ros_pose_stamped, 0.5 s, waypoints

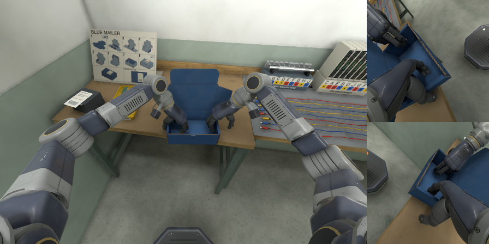R 530 -165 902, 3 -15 -99, 4 99 -15, 57, tips 15 11 124, 24 83 125, 7 83 125, -10 39 65, -22 39 60. L 536 46 876, 3 27 -96, 8 96 27, 56, tips 15 -10 124, 23 -81 125, 6 -82 125, -10 -41 65, -21 -40 59. Base. Head 0 48. Camera 109 0 1405, 67 0 -74, 0 -100 0
right_pose: {position: {x: 0.5301, y: -0.1646, z: 0.9018}, orientation: {x: 0.021, y: 0.997, z: -0.074, w: 0.014}}
right_gripper: {position: 0.0566}
right_thumb: {thumb_x: 0.0147, thumb_y: 0.0111, thumb_z: 0.1240}
right_index: {index_x: 0.0237, index_y: 0.0825, index_z: 0.1250}
right_middle: {middle_x: 0.0067, middle_y: 0.0828, middle_z: 0.1248}
right_ring: {ring_x: -0.0101, ring_y: 0.0394, ring_z: 0.0646}
right_little: {little_x: -0.0216, little_y: 0.0388, little_z: 0.0599}
left_pose: {position: {x: 0.5357, y: 0.0462, z: 0.8760}, orientation: {x: 0.044, y: 0.990, z: 0.136, w: 0.008}}
left_gripper: {position: 0.0559}
left_thumb: {thumb_x: 0.0150, thumb_y: -0.0104, thumb_z: 0.1243}
left_index: {index_x: 0.0234, index_y: -0.0809, index_z: 0.1247}
left_middle: {middle_x: 0.0061, middle_y: -0.0817, middle_z: 0.1250}
left_ring: {ring_x: -0.0097, ring_y: -0.0408, ring_z: 0.0650}
left_little: {little_x: -0.0210, little_y: -0.0396, little_z: 0.0587}
base: {forward: 0.0000, left: 0.0000, turn_left: 0.000}
head: {pan: -0.001, tilt: 0.839}

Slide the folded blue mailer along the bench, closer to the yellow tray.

right_pose: {position: {x: 0.5315, y: -0.1226, z: 0.9057}, orientation: {x: 0.022, y: 0.991, z: -0.132, w: -0.002}}
right_gripper: {position: 0.0565}
right_thumb: {thumb_x: 0.0148, thumb_y: 0.0111, thumb_z: 0.1240}
right_index: {index_x: 0.0236, index_y: 0.0826, index_z: 0.1250}
right_middle: {middle_x: 0.0068, middle_y: 0.0830, middle_z: 0.1249}
right_ring: {ring_x: -0.0104, ring_y: 0.0408, ring_z: 0.0670}
right_little: {little_x: -0.0213, little_y: 0.0388, little_z: 0.0599}
left_pose: {position: {x: 0.5384, y: 0.0375, z: 0.9017}, orientation: {x: 0.023, y: 0.990, z: 0.141, w: 0.002}}
left_gripper: {position: 0.0565}
left_thumb: {thumb_x: 0.0148, thumb_y: -0.0113, thumb_z: 0.1243}
left_index: {index_x: 0.0236, index_y: -0.0832, index_z: 0.1248}
left_middle: {middle_x: 0.0061, middle_y: -0.0826, middle_z: 0.1250}
left_ring: {ring_x: -0.0097, ring_y: -0.0398, ring_z: 0.0660}
left_little: {little_x: -0.0210, little_y: -0.0386, little_z: 0.0597}
base: {forward: 0.0001, left: 0.0000, turn_left: 0.000}
head: {pan: -0.001, tilt: 0.836}
